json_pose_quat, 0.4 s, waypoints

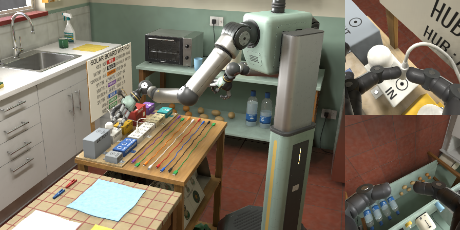R 434 21 133, 57 -6 -82, 74 48 48, 27, tips 0 -24 129, 23 103 129, 0 21 131, -23 103 129. L 477 687 123, 11 80 -60, 99 -15 -1, 5, tips 0 14 130, 23 -77 145, 0 -9 132, -23 -79 145. Base. Camera -1349 1542 947, 77 -52 -37, -56 -83 1
{"right": {"position": [0.434, 0.021, 0.133], "rotation": [0.274, 0.494, 0.816, 0.126], "gripper": 0.027, "thumb": [0.000, -0.024, 0.129], "index": [0.023, 0.103, 0.129], "middle": [0.000, 0.021, 0.131], "ring": [-0.023, 0.103, 0.129]}, "left": {"position": [0.477, 0.687, 0.123], "rotation": [0.298, -0.679, -0.580, -0.337], "gripper": 0.005, "thumb": [0.000, 0.014, 0.130], "index": [0.023, -0.077, 0.145], "middle": [0.000, -0.009, 0.132], "ring": [-0.023, -0.079, 0.145]}, "base": [0.000, 0.000, 0.000]}

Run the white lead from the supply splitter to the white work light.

{"right": {"thumb": [0.000, -0.024, 0.128], "index": [0.023, 0.103, 0.128], "ring": [-0.023, 0.102, 0.130]}, "left": {"position": [0.477, 0.687, 0.119], "rotation": [0.303, -0.659, -0.609, -0.320], "gripper": 0.000, "thumb": [0.000, 0.007, 0.126], "index": [0.023, -0.077, 0.146], "middle": [0.000, 0.002, 0.125]}}
